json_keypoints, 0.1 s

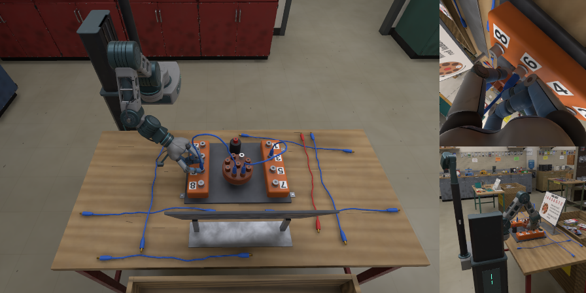R 314 -542 110, 74 -29 -60, 29 95 -10, 23, tips 0 -28 157, -15 0 130, 0 14 154, 23 0 97. Base. Camera 390 -1143 990, 1 62 -78, 100 -1 0
{"arm": {"points": [224.7, -507.2, 182.4, 307.7, -562.2, 112.0, 320.1, -521.4, 107.9], "thumb": [0.0, -27.7, 157.4], "index": [-14.8, 0.0, 129.7], "middle": [0.0, 14.2, 153.7], "ring": [22.7, 0.0, 97.0]}, "base": [0.0, 0.0, 0.000]}

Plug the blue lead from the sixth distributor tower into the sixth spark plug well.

{"arm": {"points": [224.6, -507.1, 182.2, 308.0, -560.9, 111.8, 319.7, -522.7, 107.9], "thumb": [0.0, -27.2, 157.4], "index": [-17.2, 0.0, 127.1], "middle": [0.0, 12.2, 156.9], "ring": [23.5, 0.0, 99.4]}}
